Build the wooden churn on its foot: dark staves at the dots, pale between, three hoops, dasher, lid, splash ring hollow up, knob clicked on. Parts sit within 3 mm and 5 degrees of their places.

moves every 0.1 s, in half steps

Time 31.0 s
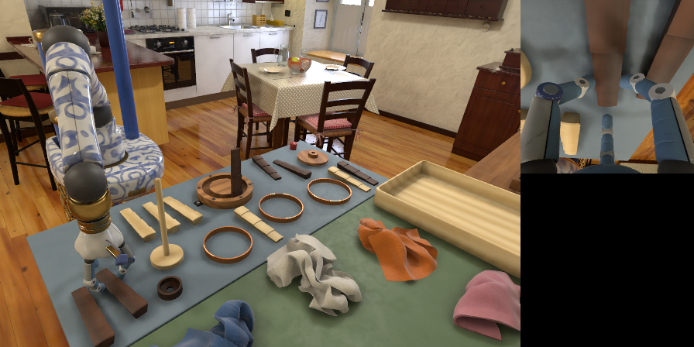C529 R417643386496600503406497467056t500475647i521513648m450529646e393530442

hold
hold
Rt500487500i506503501
Rt500481499i509504501
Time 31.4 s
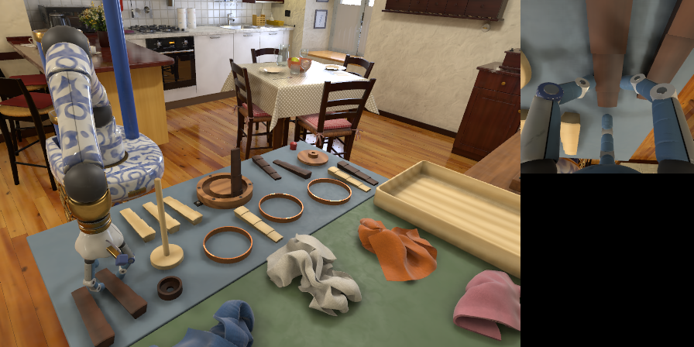C529 R417643386496600504406497467056t500474647i521514647m450529646e393530442

Rt500482498i512505501
Rt500490499i511506502
Rt500504501i507504502
Rt500509501i501501502
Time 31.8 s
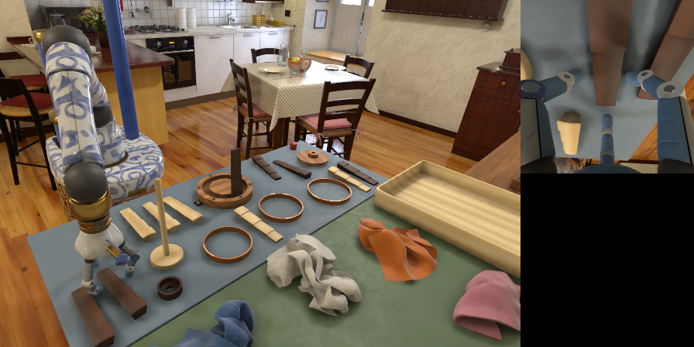C529 R417643386496600503406497467074t500458646i530518648m450529646e393530442

Rt500510501i495498501
Ri489495500
Ri485494498
Ri483493496
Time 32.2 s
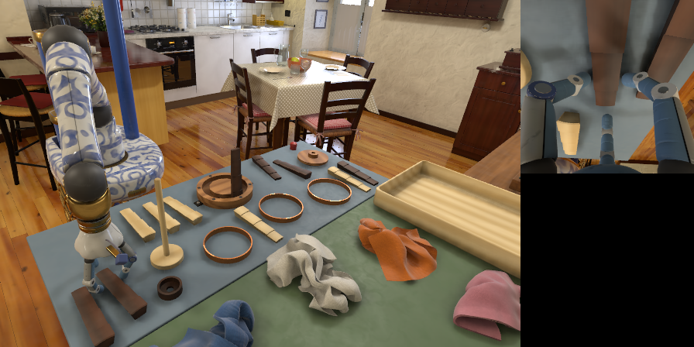C529 R417643385496600503406497467062t500468647i523514649m450529646e393530442

Ri487494495
Ri498498498
Rt500501500i510503500
Rt500502500i516504502
